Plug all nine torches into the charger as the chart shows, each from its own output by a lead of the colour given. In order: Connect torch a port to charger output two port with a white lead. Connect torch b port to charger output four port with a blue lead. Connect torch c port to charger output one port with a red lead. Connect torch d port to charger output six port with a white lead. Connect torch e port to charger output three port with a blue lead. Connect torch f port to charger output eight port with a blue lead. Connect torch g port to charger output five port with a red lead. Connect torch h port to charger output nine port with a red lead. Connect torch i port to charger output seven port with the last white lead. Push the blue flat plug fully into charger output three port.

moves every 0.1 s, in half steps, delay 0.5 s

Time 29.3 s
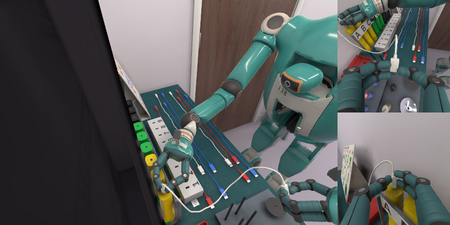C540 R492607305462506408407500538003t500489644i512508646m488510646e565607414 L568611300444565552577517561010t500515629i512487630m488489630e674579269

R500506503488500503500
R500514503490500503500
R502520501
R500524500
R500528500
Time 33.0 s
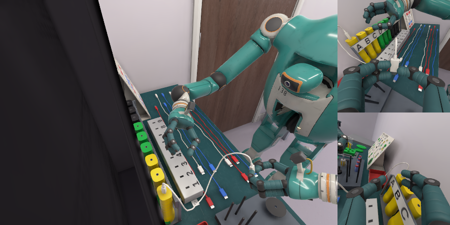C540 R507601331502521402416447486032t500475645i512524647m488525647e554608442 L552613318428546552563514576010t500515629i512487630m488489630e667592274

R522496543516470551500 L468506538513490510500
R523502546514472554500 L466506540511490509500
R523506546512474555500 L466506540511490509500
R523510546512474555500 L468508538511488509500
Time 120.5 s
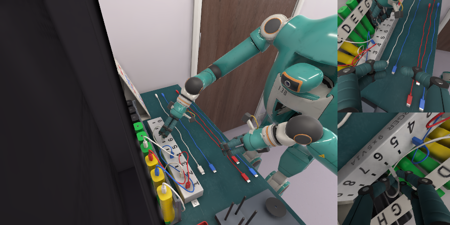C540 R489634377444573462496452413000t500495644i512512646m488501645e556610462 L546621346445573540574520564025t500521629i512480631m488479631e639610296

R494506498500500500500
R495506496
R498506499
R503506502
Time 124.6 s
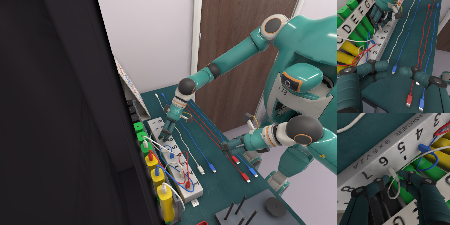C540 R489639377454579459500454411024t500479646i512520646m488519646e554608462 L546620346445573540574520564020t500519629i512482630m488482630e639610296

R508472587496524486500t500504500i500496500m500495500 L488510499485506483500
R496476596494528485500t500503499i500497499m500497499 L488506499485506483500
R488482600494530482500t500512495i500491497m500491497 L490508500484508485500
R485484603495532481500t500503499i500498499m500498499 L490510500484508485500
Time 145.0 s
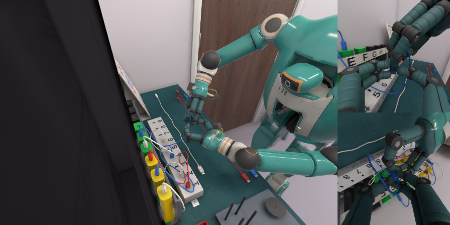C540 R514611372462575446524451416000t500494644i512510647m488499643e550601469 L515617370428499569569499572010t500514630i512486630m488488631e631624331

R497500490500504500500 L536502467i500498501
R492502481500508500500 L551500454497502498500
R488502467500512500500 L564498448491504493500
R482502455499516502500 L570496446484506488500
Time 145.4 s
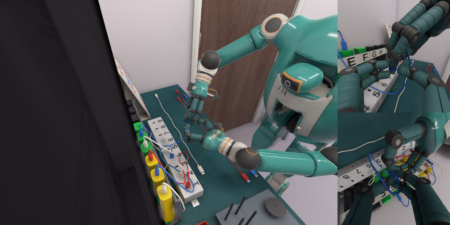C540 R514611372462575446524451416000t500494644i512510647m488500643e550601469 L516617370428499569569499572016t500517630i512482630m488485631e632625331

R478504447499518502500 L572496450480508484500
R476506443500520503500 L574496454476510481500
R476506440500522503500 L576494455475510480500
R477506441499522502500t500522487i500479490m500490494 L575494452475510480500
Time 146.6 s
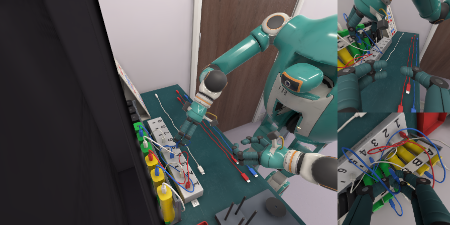C540 R503616347445574460498451413000t500495644i512510647m488499643e549600438 L558616340443546568578503562024t500521630i512480631m488480631e661615292

R500534500 L540496475486506489500
R500522500 L522500484491504493500
R500510500 L511500493
hold
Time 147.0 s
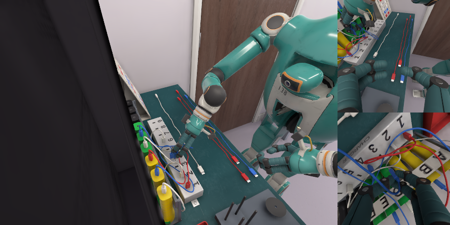C540 R502628345444573462496451413000t500494644i512511647m488499643e552605438 L575615330456566560582503557024t500521630i512480631m488480631e668605282

hold
hold
hold
R503508502503496492500
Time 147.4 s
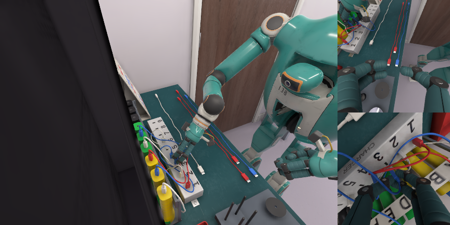C540 R502634345444573462496451413000t500494644i512511647m488499643e554607438 L583615325463575555584502553024t500521630i512480631m488480631e671600279

R506514502507492488500
R502512501505494491500
R496508499
R494508498
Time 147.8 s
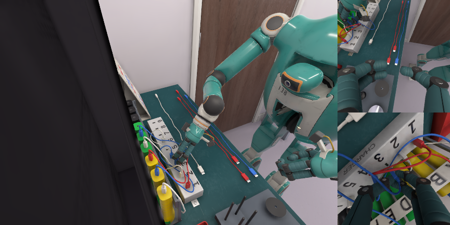C540 R502634345444573462496451413000t500494644i512511647m488499643e554607438 L583614325463575555585502553024t500521630i512480631m488480631e671600279

R494506498
R499506502
R503508502
R502510501t500521488i500480491m500490495
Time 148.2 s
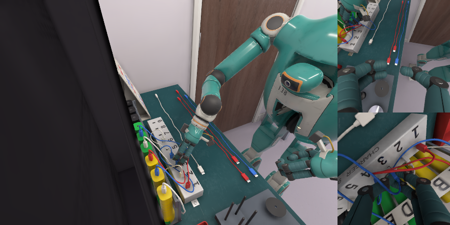C540 R502637346450577462496454411000t500494644i512511647m488499643e553606438 L583614325463575555585502553024t500521630i512480631m488480631e671600279

R497512500t500523486i500477489m500488493
R499514502t500526483i500475487m500486492
R500516503t500526482i500474486m500485491
hold
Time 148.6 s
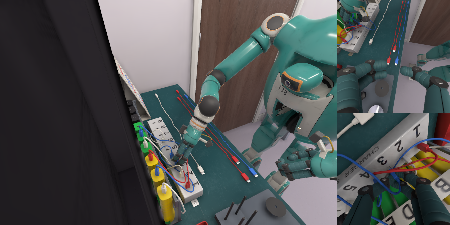C540 R502638345450577462496454411000t500495644i512511647m488499643e553606438 L583614325463575555585502553024t500521630i512480631m488480631e671600279

hold
hold
R499516502500502497500
R499520502497504495500
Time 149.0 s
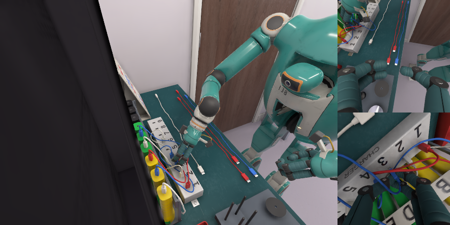C540 R502638345449577461497453412000t500495644i512511647m488499643e554606438 L583615325463575555585502553024t500521630i512480631m488480631e671600279

R499524502
R498526503
R499526504
hold
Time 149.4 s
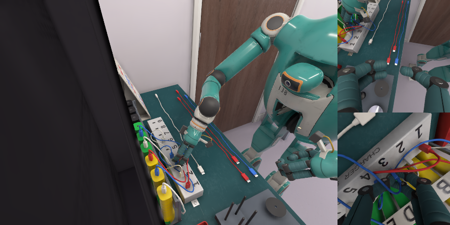C540 R502639345449577461497453412000t500496643i512511647m488499643e554607438 L583615325463575555585502553024t500521630i512480631m488480631e671600279

R499510502
R499500502
R499498502
hold
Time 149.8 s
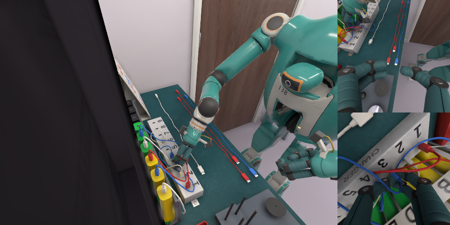C540 R502640345450577459495451413000t500497642i512512647m488499643e554608439 L583615325463575555585502553024t500521630i512480631m488480631e671600279

hold
Rt500519488i500476489m500489494
Rt500517491i500478491m500491496 Lt500499500i500501500m500501500
R499504502t500509495i500485494m500498499
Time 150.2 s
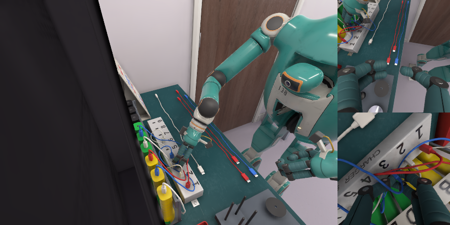C540 R502640345451577460494452413000t500497642i512512647m488499643e554607438 L583615325463575555585502553024t500521630i512480631m488480631e671600279

R499506502t500494500i500498497m500511502
Rt500483502i500508499m500520503
R498506499t500483502i500509499m500522504
R501504496t500485502i500507499m500523504
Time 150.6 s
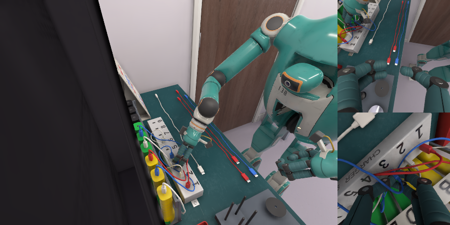C540 R502640345451577460494452413000t500497643i512512647m488499643e554607438 L583614325463575555585502553024t500521630i512480631m488480631e671600279

R504502495t500489502i500504500m500520504
R512494504t500491502i500501500m500507501 L499502502498500499500
R522484514t500491502 L498506506495500496500
R528472532500502497500t500497501 L497508510492502494500
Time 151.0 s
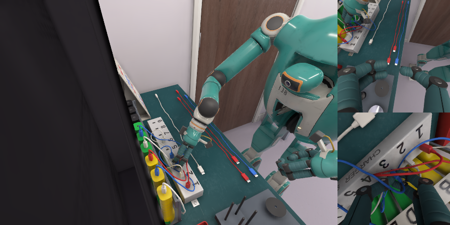C540 R502640346451577461494452413007t500488644i512518647m488506643e554607438 L583614325463575555585502553022t500520630i512480631m488481631e671600279

R533464549497504495500t500510497i500494498m500493498 L496510512489504494500
R530468569493506492500t500523492i500486496m500484495 L493514515486504492500
R523474587492510491500t500505500i500496501m500494500 L495516516485504490500
R515480598490514487500t500498502i500499502m500498501 L494514518483504492500
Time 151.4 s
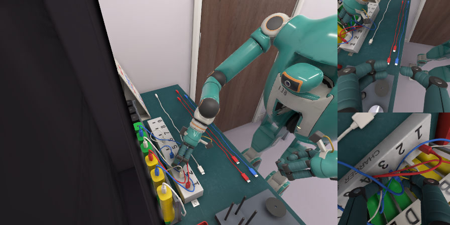C540 R504639346450577461494452413030t500477645i512522646m488525647e554608439 L583615325464576554585502553022t500520630i512480631m488481631e670600278

R508484606488516486500t500498502i500501501m500501501 L494514518485504490500
R506488606487516484500t500513495i500490496m500490496 L495516516485504490500
R507488605487514484500t500502499i500497499m500498499 L495516516485504490500
R507488607490514484500t500495502i500503501m500501501 L495516516483504489500
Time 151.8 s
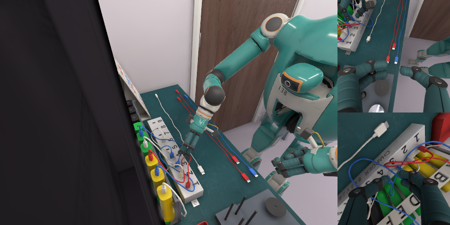C540 R510632358452578460489449415009t500489642i512514644m488516644e556611453 L582617328470582548586502551022t500520630i512480631m488481631e663598278

R506488606490516484500i500506503m500504503 L494516518483504489500
R506488606488516486500 L494516518485504490500
R506488606488516486500 L495516516483502492500
R506492606492518484500 L495516516483502492500
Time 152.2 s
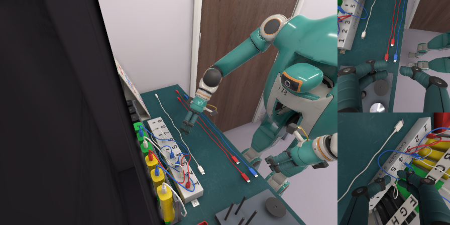C540 R513628381456579457473443422003t500491642i512511644m488512644e562613473 L581621331477589539588502548022t500520630i512481631m488481631e655597279

R507500605496518482500e546490561 L495516516485504490500
R507512602503520480500 L494522513486504492500
R507522597513522477500 L496528512488504493500e472488506
R509528599517526475500 L498534506488504493500e477480500
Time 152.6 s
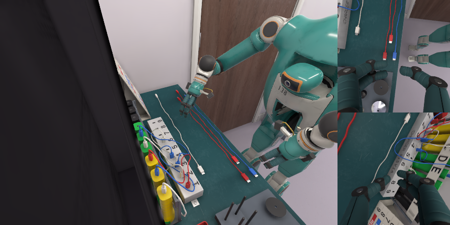C540 R515625408459580455456440433015t500484645i512516647m488516647e571612492 L580625335485595526589502545022t500520630i512481631m488481631e646595281

R509534599520526475500 L499540502489504494500e485492503
R509536599521526473500 L499544502491502495500
R507534597521526473500 L499542502491502495500
R509536596521524473500 L500542500491504495500
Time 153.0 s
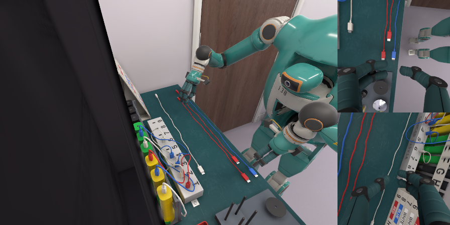C540 R517626428464585460440447440015t500484645i512516647m488516647e580609504 L579629338491598517591501542022t500520630i512481631m488481631e638594283

R507538592520524475500e502458532 L500544500491504495500
R507540579517520478500e502460530 L499540502491502495500
R505540562514516483500 L499534502492502497500
R503534538509510489500 L500526500494502498500
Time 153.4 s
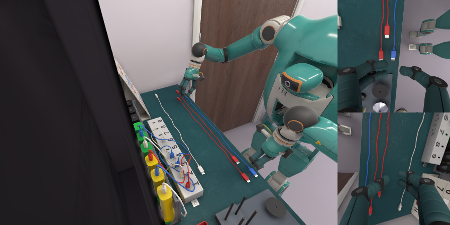C540 R519634451476595479421469448015t500484645i512516647m488516647e584604511 L579638338496599509592500540022t500520630i512481631m488481631e635594285

R501526518 L500518500497502498500
R499514507503502500500 L500508500
hold
R500500500500500500500
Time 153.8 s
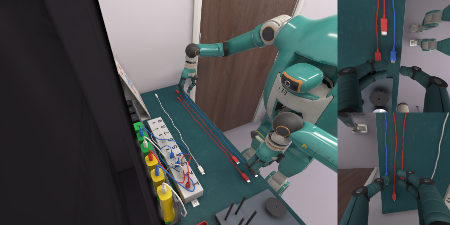C540 R522643470492600495409491459015t500484645i512516647m488516647e585598516 L578647338499600502592500538022t500520630i512481631m488481631e633597288

hold
R500502500 L500502500
R501514498 L499514504
R501528498500498500500 L497528508500498500500
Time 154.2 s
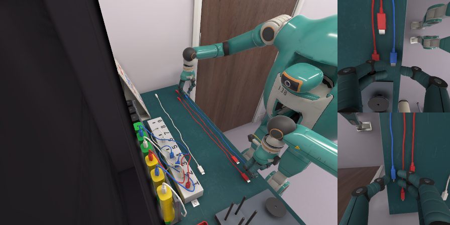C540 R522647474496600498408495462015t500484645i512516647m488516647e586598516 L579650338501600500593499537022t500520630i512481631m488481631e633597289

R500528500 L498528506
R500522500 L499522502
R500516500 L500516500
R500510500t500504500i500495500m500495500 L500512500t500496500i500504500m500505500
R500510500i500494500 L499508502i500505500
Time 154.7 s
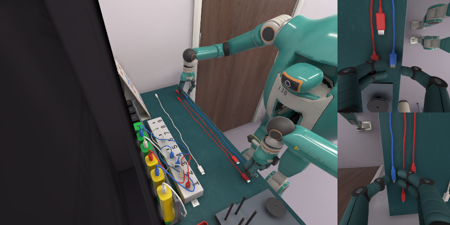C540 R522650474496600498408495461015t500484645i512516647m488516647e586599516 L578653339501600500593499538022t500520630i512481631m488481631e633599290

Rm500494500 L499508502t500496500i500505500m500505500
Rt500504501i500494500m500494500 Lt500497500i500505500m500505500
Rt500499500i500498499m500499499 Lt500497500i500505500m500505500
Rt500511496i500491496m500491496 Lt500502500i500501500m500505500
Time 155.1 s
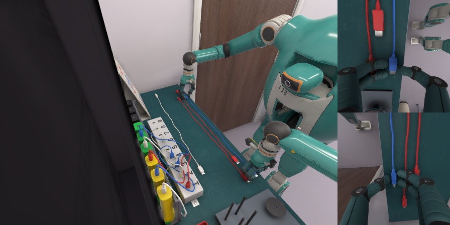C540 R522653474496600498408495461014t500484645i512515647m488515647e587600515 L578657339500600500593500538021t500519630i512481631m488482631e634600290

Rt500522488i500483491m500483491 Lm500505500
Rt500530483i500477488m500477488 L503508500t500499499i500502499m500501500
Lt500495498i500503499m500501499
Rt500527485 Lm500500499
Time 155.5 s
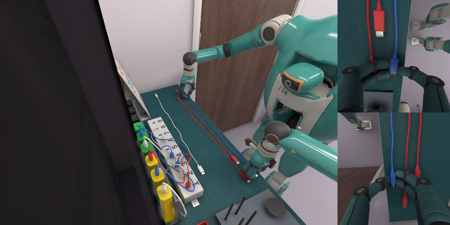C540 R522653474496600498408496461008t500485645i512510647m488511647e586600515 L578657339499600500593501538011t500515630i512486631m488487631e634600291

hold
L501506498500500497500t500498499
L501504498t500499500i500501500
L501500498t500501500i500499500m500499500
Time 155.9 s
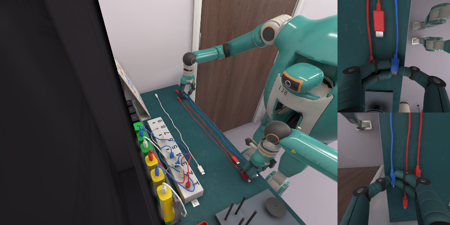C540 R522653474496600498408496461004t500487644i512509646m488509646e587600515 L578657340499600500593501538010t500515629i512487630m488489630e634601291

Lt500503500i500498500m500498500
L500502500t500504500i500496500m500496500
L500506500t500505500i500495500m500495500
L499508502t500494500i500504500m500504501
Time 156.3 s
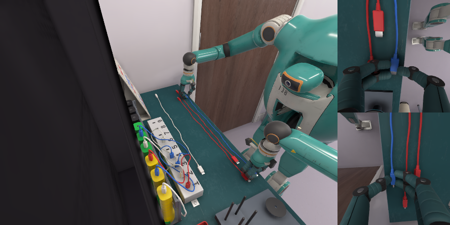C540 R522653474496600498408496461004t500487644i512509646m488509646e587600515 L578657340499600500593501538010t500515629i512487630m488488630e634601290

L498508499t500493500i500504500m500503501
Lm500503501
Lt500500499i500499500m500499500
Lt500497497i500502499m500501499
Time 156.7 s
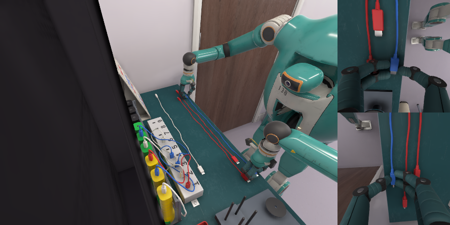C540 R522653474496600498408495461004t500487644i512509646m488509646e587600515 L578657340500600500593500538017t500519630i512484630m488486629e634601291

hold
hold
Lt500498499
hold
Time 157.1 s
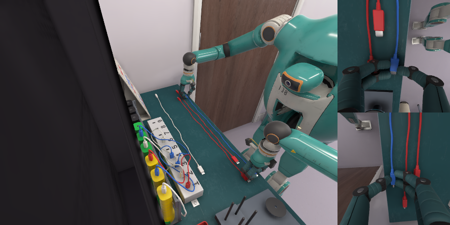C540 R522653474496600498408495461004t500487644i512509646m488509646e587600515 L578657339499600500593501538011t500515630i512486630m488488630e634601291

hold
R498494499 L502502501
R498478496497500500500 L502494501
R493454487492502504500 L500478500
R487440477485504506500 L500464500t500497499m500502500
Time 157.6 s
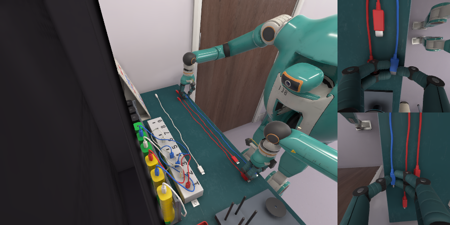C540 R522653474496600498408495461004t500487644i512509646m488509646e587600515 L578657339499600500593501538010t500515629i512486630m488488629e634601290

R480438461475506509500 L500456500i500503499m500503500
R472442445467508510500 L499454502503500500500t500496498i500504498m500503499
R467446436460510512500 L493456502504500501500i500505498m500504498
R463450433457510512500 L486460504508498503500t500495498m500504498
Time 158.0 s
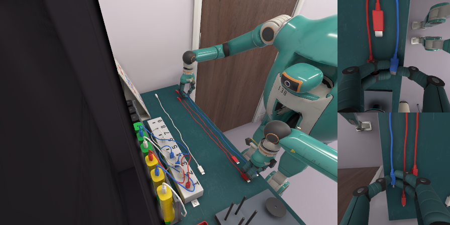C540 R521648472495600495408493462004t500488644i512509646m488509646e586599516 L578655340500600500593500538010t500514629i512486630m488488630e633600290

R463450430456512514500 L479466507512498507500t500494497i500506497
R463452430456512514500 L472472506515498510500m500505497
R462452429456510514500 L468474508517496511500t500493496m500506497
R462452429457512512500 L467474510517496511500i500507496
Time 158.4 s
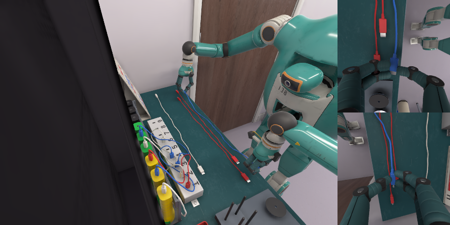C540 R515635461486595473407478471004t500488644i512509646m488509646e584602513 L577645340499600501593500538010t500514629i512486630m488488630e631596289

R461454426457512509500e490542444 L467474510520496510500
R462458425459512506500e485540438 L465476508520496510500t500491495i500508496m500507496
R462462419462514500500 L465476508519498512500
R461466414462516493500 L465476508519498512500
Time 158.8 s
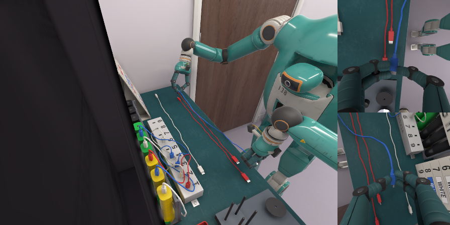C540 R506624445473579445409461489004t500488644i512509646m488509646e583609506 L572638342493599512592502540010t500514629i512487630m488488630e631595288

R458468411462516490500 L467476510519496512500
R459470409463516489500 L467476510519496512500
R461470411464516487500 L467474510519496512500
R459470409463516489500 L467474510519496512500
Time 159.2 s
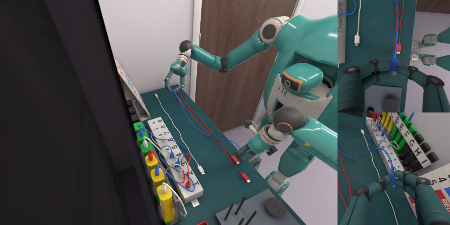C540 R496612425462555426410458515004t500488644i512509646m488509646e579617493 L563631344483595527590504543010t500514630i512487630m488488630e631596288

R459474409463516489500 L468476508519496512500
R458480408465516490500 L467476510519496512500
R455494411467514494500 L467476510519498512500
R451506413466514498500 L465476508519496512500
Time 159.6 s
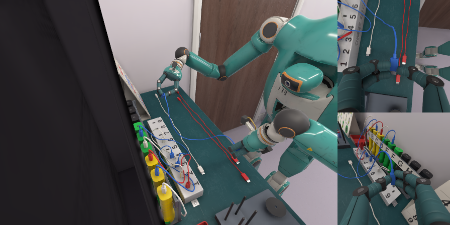C540 R487606407458539418410471533004t500488644i512509646m488509646e572621476 L556626347475589538589505546009t500514630i512487630m488488630e631597289

R452518422469516501500 L470478509517496511500
R458524431473514502500 L474480507514498508500
R468520450482510501500 L481486505511498506500
R479514468489508501500 L488490503506498505500
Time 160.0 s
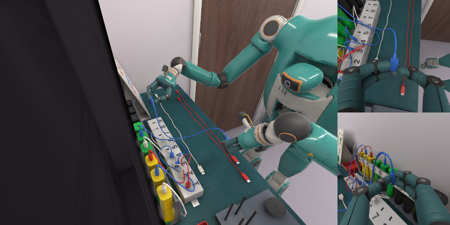C540 R477601387450519415413489548004t500488644i512509646m488509646e569623457 L548620349467580550587506549009t500514630i512487630m488488630e631599291

R490508487494504501500 L495496503
L499500502502500501500
hold
hold
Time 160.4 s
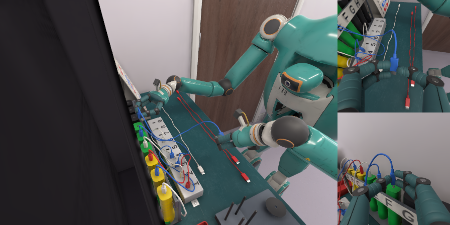C540 R468605372443502418418499557004t500488644i512509646m488509646e570622442 L542616351461572557586505551009t500514630i512487630m488488630e630600293

R503506505501500498500
R504512508502500497500
R502514504
R497508498
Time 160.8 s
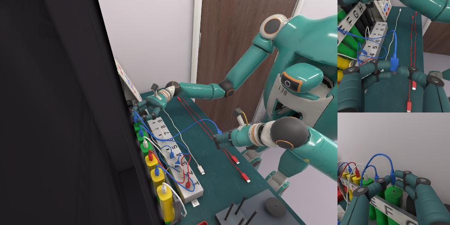C540 R466605370441500419419500559004t500488644i512509646m488509646e570622440 L542615351460571558585506552009t500514630i512487630m488488630e630600293

R497506495
R497504495
R500508497
R500514500
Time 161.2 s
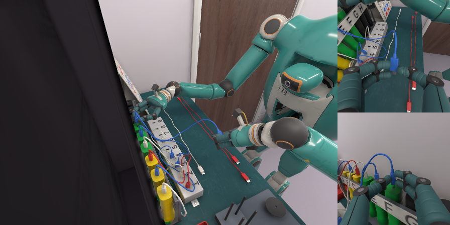C540 R467608371441502419419501559004t500488644i512509646m488509646e570622441 L542615351460571558585506552009t500514630i512487630m488488630e630601293

R500520500
R500522500
R500522500
hold
